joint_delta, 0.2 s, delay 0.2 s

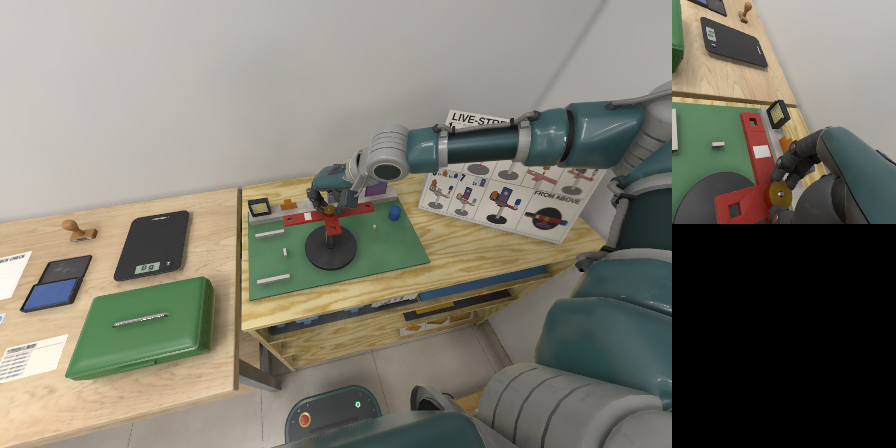R joints 109 54 -121 118 76 -34 24, 498 -90 185, 3 2 -100, 68 73 4, 19, tips 11 30 123, 25 64 124, 6 65 125, -10 43 56, -22 42 51. Torso joints 801. Base. Head -13 53. Camera 124 -21 634, 58 -13 -80, -22 -97 0

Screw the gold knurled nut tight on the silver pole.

R493498511519411466640486t509532487i497486495m500485493r500500500l501500501 B500500500 E500500
